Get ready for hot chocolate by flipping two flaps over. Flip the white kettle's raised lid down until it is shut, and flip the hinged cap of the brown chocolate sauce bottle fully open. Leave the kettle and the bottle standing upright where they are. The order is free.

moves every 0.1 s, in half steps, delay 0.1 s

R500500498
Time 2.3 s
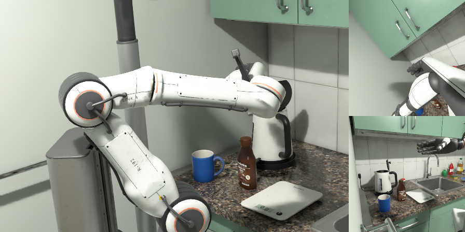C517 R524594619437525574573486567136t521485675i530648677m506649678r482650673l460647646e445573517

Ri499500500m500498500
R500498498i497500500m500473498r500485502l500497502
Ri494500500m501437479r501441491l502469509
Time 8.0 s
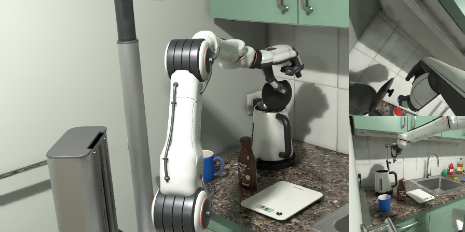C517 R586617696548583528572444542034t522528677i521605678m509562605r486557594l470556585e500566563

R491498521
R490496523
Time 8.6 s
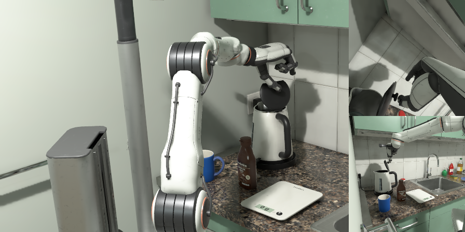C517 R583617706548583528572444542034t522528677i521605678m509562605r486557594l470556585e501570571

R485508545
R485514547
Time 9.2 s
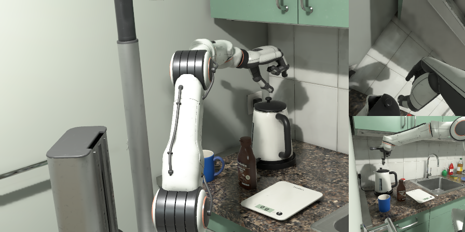C517 R579623720548583528572444542034t522528677i521605678m509562605r486557594l470556585e501578583

R495520516
R497514508
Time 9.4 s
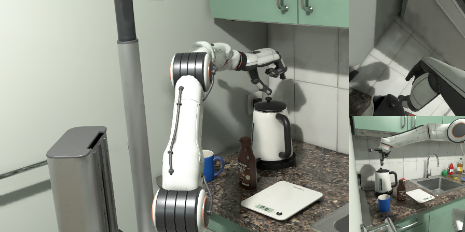C517 R578626722548583528572444542034t522528677i521605678m509562605r486557594l470556585e501579585

R498506504
hold
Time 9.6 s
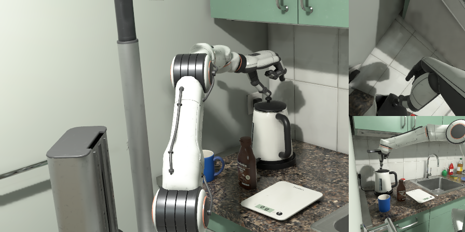C517 R578627723548583528572444542034t522528677i521605678m509562605r486557594l470556585e501580586

hold
hold
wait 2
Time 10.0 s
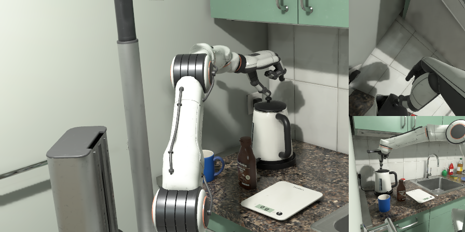C517 R578627723548583528572444542034t522528677i521605678m509562605r486557594l470556585e501580586

R500500500
R498504504
R498508504
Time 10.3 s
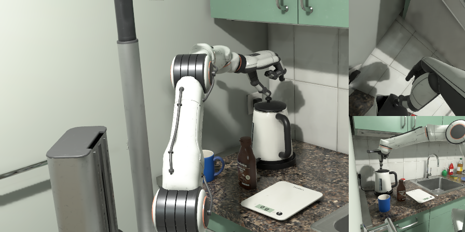C517 R577627724548583528572444542034t522528677i521605678m509562605r486557594l470556585e502580587

R498508500
R500510498
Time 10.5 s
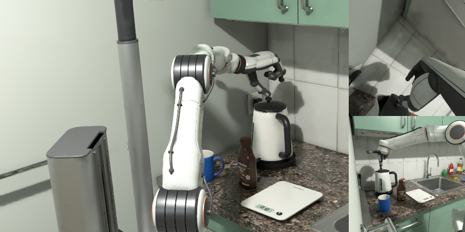C517 R577628724548583528572444542033t521529676i521605678m509562605r486557594l470556585e502580587

R500514498
R500516498
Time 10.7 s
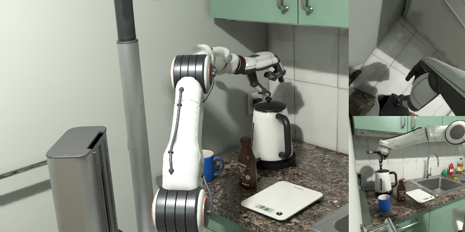C517 R577628724548583528572444542032t521530676i521605678m509562605r486557594l470556585e502580587

R502518498t500496501
R502520498
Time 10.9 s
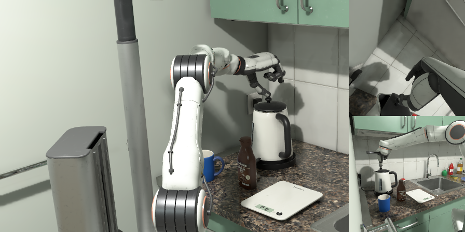C517 R577629724548583529572444542030t522532676i521605678m509562605r486557594l470556585e501580587

R504522498t500494501
R504524498t499491501
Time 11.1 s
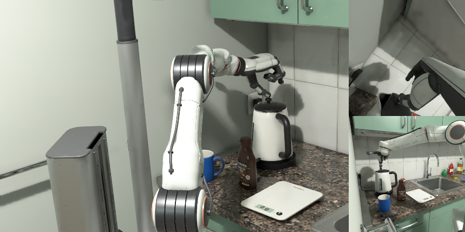C517 R577630724548583529572444542028t522534676i521605678m509562605r486557594l470556585e501580587

R502498498500500500500t499489501
Rt499487502
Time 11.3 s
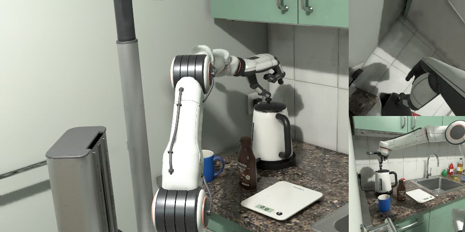C517 R577630724547583529572445542029t522533676i521605678m509562605r486557594l470556585e502580587

R502500498t499487501
Rt499490501
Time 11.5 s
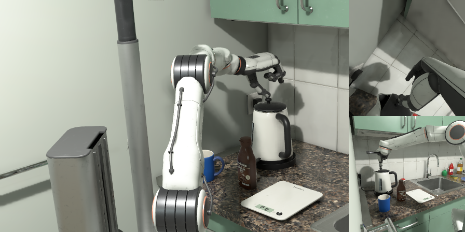C517 R577629724548583529572444542033t522529676i521605678m509562605r486557594l470556585e502580587

Rt499490501
R500506496
Rt499495501
R495496490498502500500t500503500i500494500
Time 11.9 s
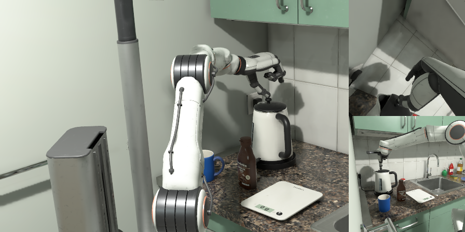C517 R577629724548583529572444542034t522529677i521605678m509562605r486557594l470556585e502580587

R487484479496502504500t500504500i500491500
R475468460498500506500t500505500i500496500
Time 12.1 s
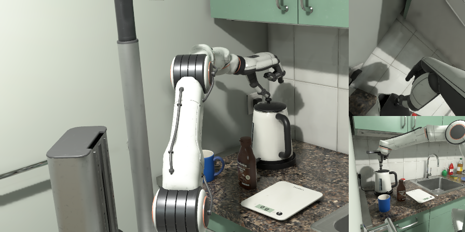C517 R576628722547584527573446542030t522530677i522601678m509562605r486557594l470556585e501579586

R462460443498500506500t500505500i500496500
R451472427498500506500t500504500i500497500
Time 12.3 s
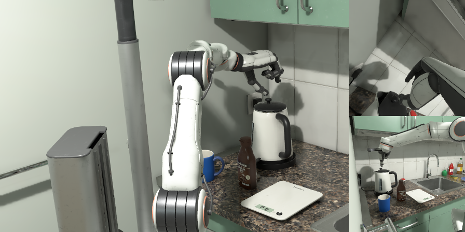C517 R572624717545585527574447542026t522533677i522599678m509562605r486557594l470556585e499575580

R446492414496500504500t500501500i500498500
R446510406t500510498i501490498m500500497r500500497l500500498
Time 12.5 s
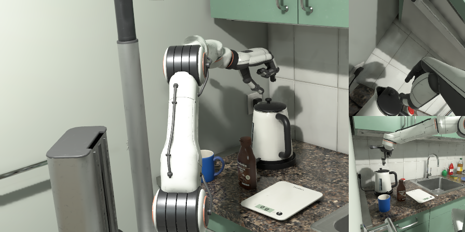C517 R566623708544586527574448543023t522535677i522597678m509562605r486557594l470556585e496569571

R444522408t500501500i500499500m500501500r500499500l500499500
R444530410498498500500t500508499i500493499m500500498r500500498l500500498
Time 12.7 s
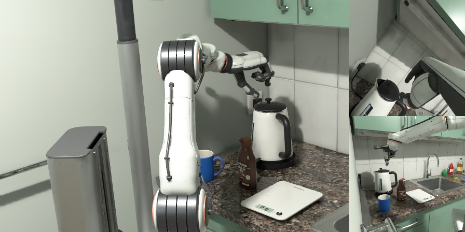C517 R560625698544585527574448543016t522540676i523592677m509562604r486557592l470555584e493565562

R442532412t500497501i499504501m500500502r500500502l500500501
R442534412496498502500
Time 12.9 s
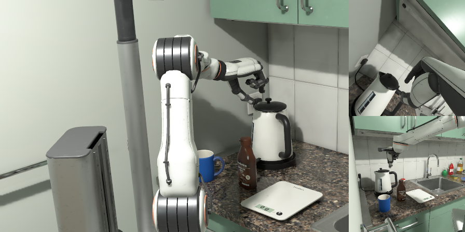C517 R554628689545585528573447544015t522541676i522592677m509562604r486557592l470555583e491562553

R442536414496498506500t499496501
R448540414493500508500
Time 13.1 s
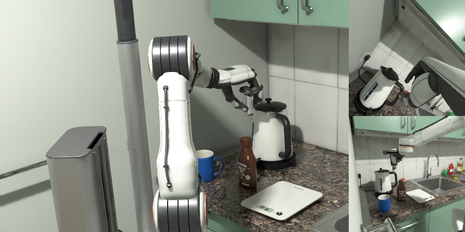C517 R547632680544586528573448545020t522538677i522596678m509562605r486557594l469555584e490561545

R452546417491502509500
R462550433491502509500
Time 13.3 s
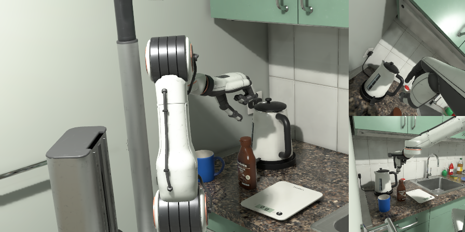C517 R541637671542587526574451545021t521537677i522596678m509562605r486557594l469555585e489560538

R477548450491502509500
R488542469491502509500
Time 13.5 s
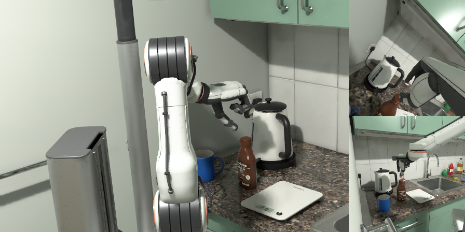C517 R538642666539589524576454546021t521537677i522596678m509562605r486557594l469555585e489560535

R495532482493502510500
R501520490496502506500
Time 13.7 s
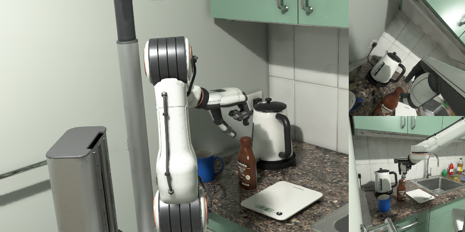C517 R538646664537591521578458547021t521537677i522596678m509562605r486557594l469555585e489560535

hold
hold
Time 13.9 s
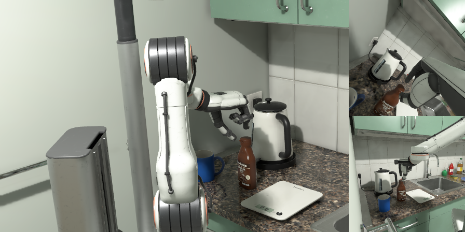C517 R538647663536591521578459547021t521537677i522596678m509562605r486557594l469555585e489560536

hold
R512512503500502502500
